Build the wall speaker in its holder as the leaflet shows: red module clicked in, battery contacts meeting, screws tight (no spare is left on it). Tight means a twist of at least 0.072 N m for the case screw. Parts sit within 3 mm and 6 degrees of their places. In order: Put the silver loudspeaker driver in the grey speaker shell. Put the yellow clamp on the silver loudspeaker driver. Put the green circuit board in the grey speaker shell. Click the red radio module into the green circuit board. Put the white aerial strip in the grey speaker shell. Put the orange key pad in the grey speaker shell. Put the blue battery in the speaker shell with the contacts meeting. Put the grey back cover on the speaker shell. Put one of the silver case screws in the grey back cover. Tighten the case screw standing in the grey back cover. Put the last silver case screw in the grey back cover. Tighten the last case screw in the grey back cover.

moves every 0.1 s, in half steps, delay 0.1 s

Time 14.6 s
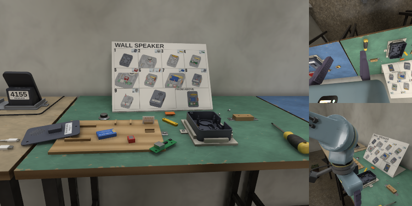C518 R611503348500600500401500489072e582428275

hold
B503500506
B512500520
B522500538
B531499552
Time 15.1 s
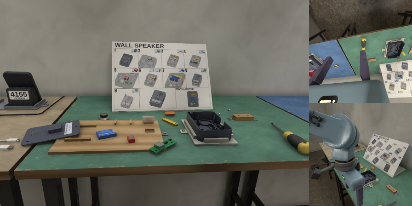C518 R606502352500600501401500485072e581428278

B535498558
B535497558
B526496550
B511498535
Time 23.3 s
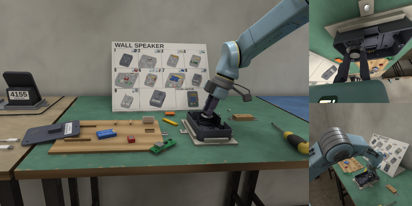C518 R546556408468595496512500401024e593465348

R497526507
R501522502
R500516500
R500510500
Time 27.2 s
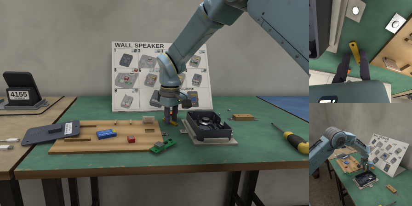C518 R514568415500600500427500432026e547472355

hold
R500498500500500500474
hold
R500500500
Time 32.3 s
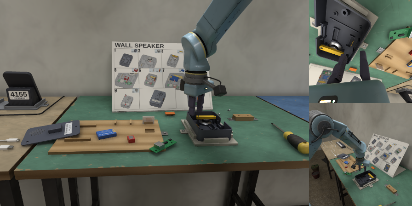C518 R530552396500600500425500434034e557451338

R445506453502588499500
R446506455502590499500
R445506456500590500500
R445506456500588500500
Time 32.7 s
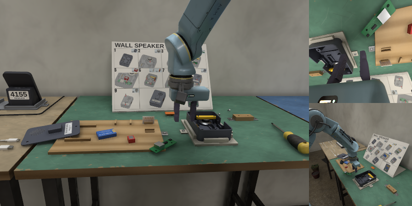C518 R518554385500600500400500496034e545447332

R446508455500586500500
R451510458501580502500
R465522471501560502500
R479530483500536500500
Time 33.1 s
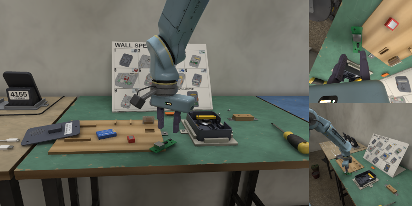C518 R506556376500600500418500557034e533447325

R490522492499516498500
R498508497500504500500
hold
R501498502500500500500
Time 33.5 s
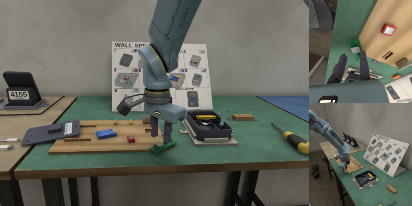C518 R503560373500600500429500570034e528448325

hold
R500500500
R500502500
R497512500
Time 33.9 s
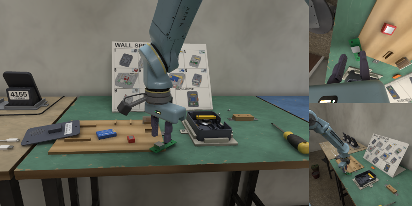C518 R503560373500600500429500570034e528448325

R496522501500500503500
R497526500
R502524499
R502516499
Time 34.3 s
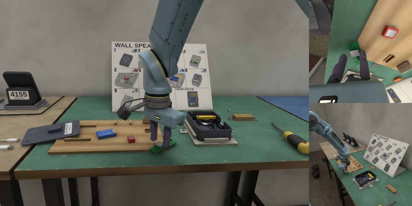C518 R503564373499600500429499570034e528450327

R502508499
hold
hold
R500500500500500500466
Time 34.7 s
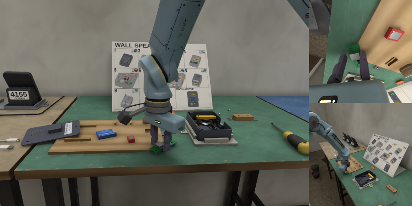C518 R503566373499600500429499570034e527451328

hold
hold
hold
hold
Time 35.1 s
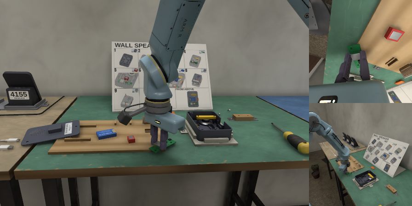C518 R503566373499600500429499570021e527451328

hold
hold
hold
R503470500
R510440503500504500500
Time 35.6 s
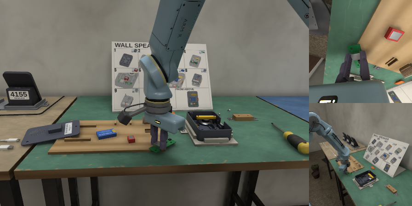C518 R503566373499600500429499570021e527451328

R541438520500522500500
R576458539499540498500
R599476550499550498500
R608488554500554500500
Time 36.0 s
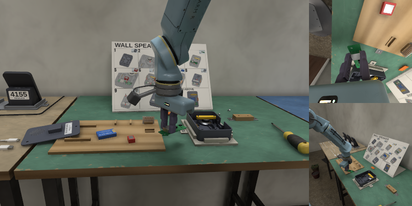C518 R512555378500600500441500581021e533446324

R609498555500554500500e541508530
R604502551499552498500e537512532
R578512538500540497500
R548520523502524499500
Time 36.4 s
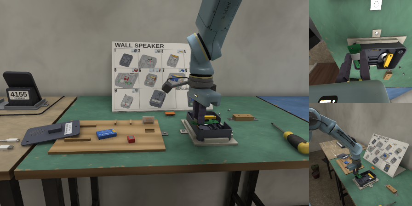C518 R535553390500600499477501597021e541447330

R520516511502510499500
R507506503500504500500
hold
R500500500
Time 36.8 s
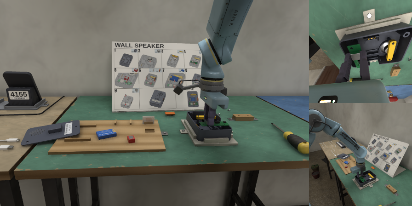C518 R542556393500600500489500599021e543449334

R500502500
R496512501501500502500
R493522500
R496524498501500502500
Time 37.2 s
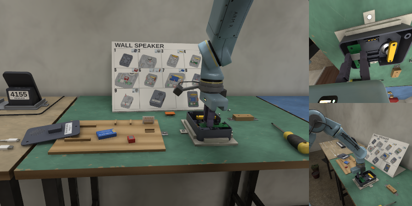C518 R541558393499600500489500599021e543450334

R498520497
R499514498
R500510500
R502508499
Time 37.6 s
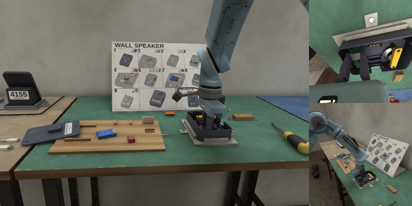C518 R540562393499600500489499599021e542452336

R502508499
R500508500
R500508500
hold
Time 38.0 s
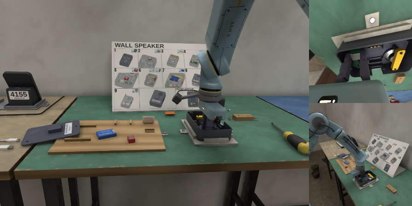C518 R541564392499600500489499599021e542453337

hold
R500500500
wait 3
R500500500500500500510
R500500500500500500504
hold
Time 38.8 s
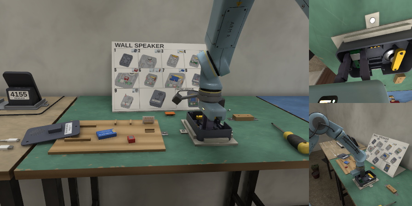C518 R541564392499600500489499599027e542453337

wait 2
R501500502
R500486503
R500458503
R486436498500510500505
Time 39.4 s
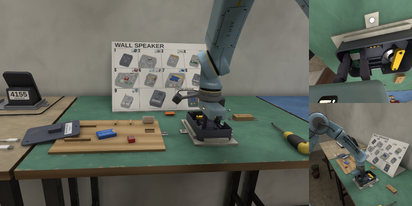C518 R541563393499600500489500599025e542452337

R452436487500536500500
R418456477500560500500
R394486471500576500500
R385510468498586501500
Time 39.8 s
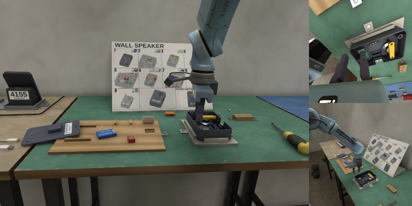C518 R531550390499600501514500599030e536447327

R378518466498590501500
R381518466498590501500
R385520468500588500500
R398524473500576500500
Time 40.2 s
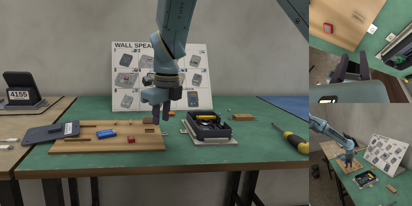C518 R505553382498600500572501569030e516452319

R434532483501550502500
R467532491500528503500e474522498
R488518496e493508505
R497504500500502500500e500500503
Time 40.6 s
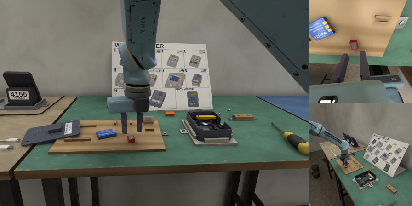C518 R490559378498600500594502534030e503459315

hold
hold
R501512502500500497500
R500522500502500496500
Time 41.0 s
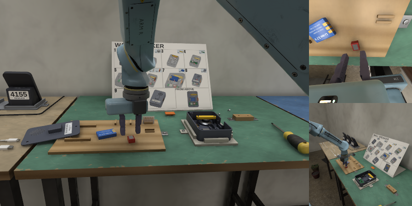C518 R489560378498600500594502533030e503459315

R500524500
R500516500
R497512500
R496508498
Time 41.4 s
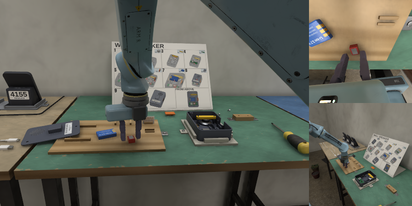C518 R489564378500600500594500533030e501462316

hold
hold
R500500500499500498470
hold
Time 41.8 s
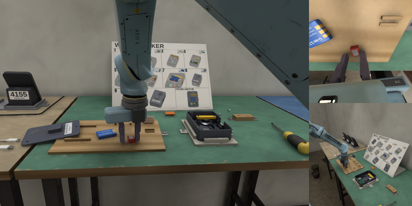C518 R489565377500600500594500533030e501462316

hold
hold
hold
hold
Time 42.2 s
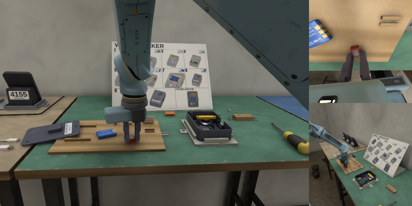C518 R489565377501600500594500533017e500462316

hold
hold
R503472500500498500500
R512448504500492500500
R548448513501470502500
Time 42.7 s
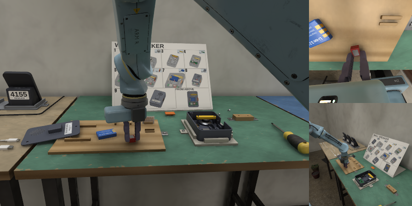C518 R489563378501600500594499534017e501461315

R584468522500446500500
R606480526498434501500
R610486525498432501500
R613488529500430500500
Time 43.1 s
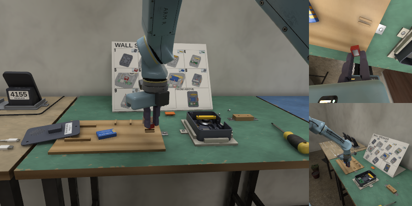C518 R505555382500600501577500564017e514453319

R610488528500430500500
R609490526500430500500
R612490527500430500500
R606496526500432500500
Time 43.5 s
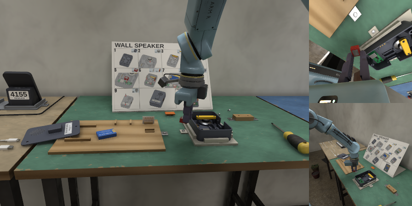C518 R529552388499600501534500594017e533448327

R594504522500440500500
R562522515500460500500
R530534508500480500500
R510526503
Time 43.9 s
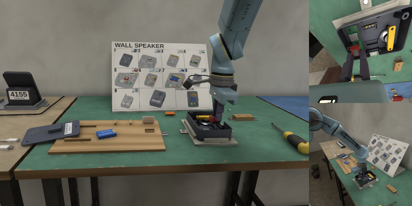C518 R549554393498600501492499600017e547448333

hold
R500500500500500500500
hold
hold
